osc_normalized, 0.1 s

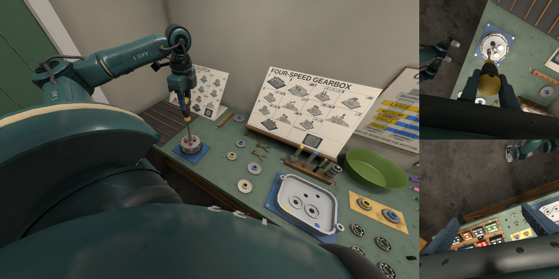R 191 -453 447, 0 0 -100, 0 100 0, 110. L 360 447 291, -1 2 -100, 93 38 -1, 31. Base. Head 44 46. Camera 87 56 585, 50 48 -72, 69 -72 0

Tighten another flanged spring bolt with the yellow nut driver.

[0.000, 0.000, 0.000, 0.000, 0.000, 0.000, -1.00, 0.001, 0.000, -0.004, 0.000, 0.000, 0.000, 0.61, 0.000, 0.000, 0.000, 0.000, 0.000]
